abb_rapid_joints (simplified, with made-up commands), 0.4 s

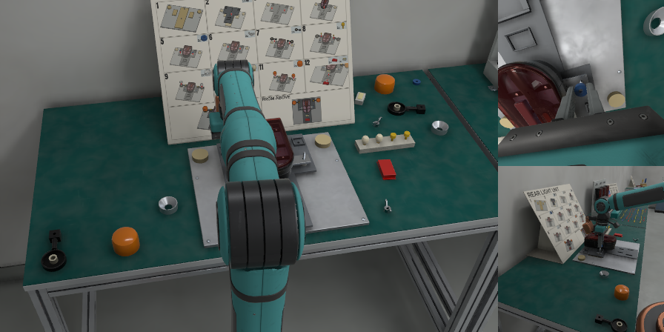R joints 8 -6 114 0 72 -4, 578 -71 87, -1 0 -100, 7 100 0, 22. Base. Camera -460 141 1035, 71 -17 -68, -23 -97 1
MoveAbsJ [7.8,-5.9,113.6,0.0,72.5,-4.0], v10, fine, tool0;
g_MoveTo 21.8;
Set_base [0.0,0.0,0.0];

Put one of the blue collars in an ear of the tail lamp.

MoveAbsJ [7.8,-5.4,114.6,0.0,71.0,-4.0], v20, fine, tool0;
g_MoveTo 19.0;
